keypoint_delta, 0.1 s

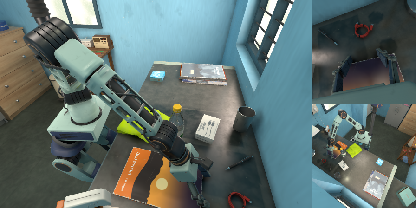R 153 593 246, 51 85 -14, -26 0 -96, 91. Base. Camera 614, -2 64 76, 100 3 0

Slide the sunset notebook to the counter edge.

R461500510499500501499501501 B500500500
